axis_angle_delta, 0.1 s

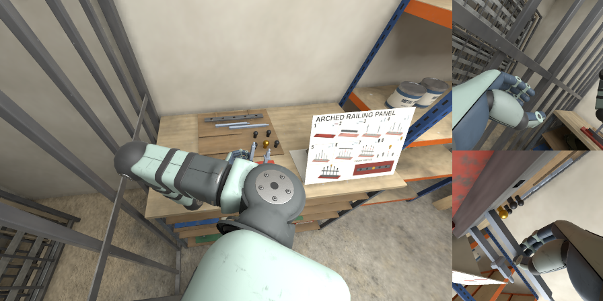R 177 -469 124, -82 -58 2, 57 -81 -15, 7, tips 13 29 105, 18 49 106, 3 47 105, -10 46 102. L 51 267 118, 38 -92 2, -91 -38 -15, 29, tips 12 -19 104, 18 -60 106, 3 -60 105, -11 -60 102. Base. Head -64 52. Camera 84 -67 688, 27 -56 -78, -90 -44 0

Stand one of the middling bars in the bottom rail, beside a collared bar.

right position: 0.0 0.0 -0.3; rotation: -0.85 0.42 -0.33 0.4; gripper: 0.0; thumb: 0.0 1.6 -0.5; index: -0.1 -1.0 -0.4; middle: 0.0 -0.4 -0.2; ring: 0.0 -0.2 -0.1
left position: 0.0 0.0 0.0; rotation: 0.70 -0.71 -0.05 0.1; gripper: 2.8; thumb: 0.0 0.0 0.0; index: 0.0 0.1 0.0; middle: 0.0 0.0 0.0; ring: 0.0 0.0 0.0
base: 0.0 0.0 0.0
